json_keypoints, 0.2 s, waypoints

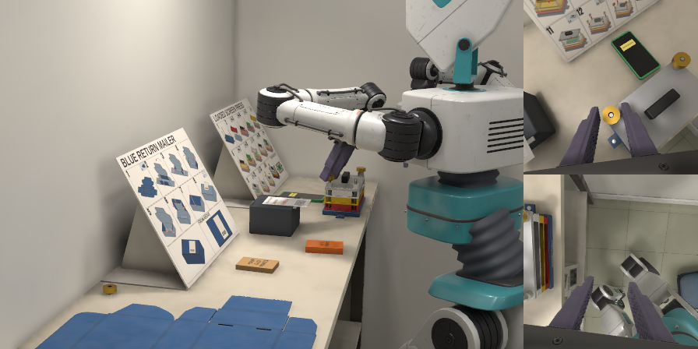R 291 -110 148, 0 0 -100, -82 -58 0, 54. L 438 81 113, 48 8 -88, 17 -98 0, 35. Base. Camera -1026 1425 561, 78 -59 -22, -60 -80 1
{"right": {"points": [290.8, -109.8, 268.2, 320.8, -88.4, 148.1, 260.3, -131.4, 148.3]}, "left": {"points": [381.2, 71.1, 217.9, 443.0, 54.0, 112.8, 433.5, 108.1, 112.8]}, "base": [0.0, 0.0, 0.000]}

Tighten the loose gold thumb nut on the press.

{"right": {"points": [291.0, -110.4, 268.2, 320.8, -88.4, 148.2, 260.3, -131.4, 148.2]}, "left": {"points": [389.3, 67.9, 222.5, 446.2, 55.0, 114.1, 431.3, 107.8, 113.9]}, "base": [0.0, 0.0, -0.001]}
